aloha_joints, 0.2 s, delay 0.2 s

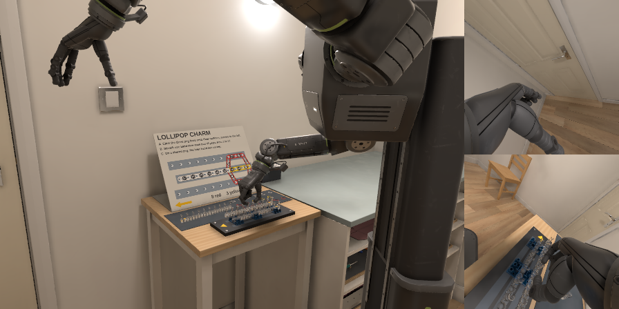R joints -42 26 23 115 -113 58 122, 251 -338 51, -2 2 -100, 78 63 0, 14, tips 14 21 91, 15 57 92, 5 37 55, -8 36 49, -18 35 44. L joints 123 28 -112 98 83 -67 72, 569 71 461, 0 0 -100, -100 0 0, 81, tips 13 10 103, 18 -89 104, 3 -89 105, -11 -90 102, -24 -88 86. Torso joints 859. Base. Camera 238 682 466, 7 -97 -23, -100 -8 1
[2.154, 0.485, -1.955, 1.713, 1.449, -1.171, 1.263, 1.00, 0.013, 0.010, 0.103, 0.018, -0.089, 0.104, 0.003, -0.089, 0.105, -0.011, -0.090, 0.102, -0.024, -0.088, 0.086, -0.741, 0.459, 0.403, 2.001, -1.965, 1.018, 2.122, 0.17, 0.014, 0.021, 0.091, 0.015, 0.057, 0.092, 0.005, 0.037, 0.055, -0.008, 0.036, 0.049, -0.018, 0.035, 0.044, 0.859, 0.000, 0.000, 0.000]

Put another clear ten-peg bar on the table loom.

[2.154, 0.485, -1.955, 1.713, 1.450, -1.172, 1.263, 1.00, 0.013, 0.010, 0.103, 0.018, -0.089, 0.104, 0.003, -0.089, 0.105, -0.011, -0.090, 0.102, -0.024, -0.088, 0.086, -0.728, 0.458, 0.392, 1.973, -1.959, 1.017, 2.116, 0.00, 0.014, 0.022, 0.090, 0.015, 0.052, 0.090, 0.005, 0.037, 0.055, -0.008, 0.035, 0.049, -0.018, 0.035, 0.044, 0.859, 0.000, 0.000, 0.000]
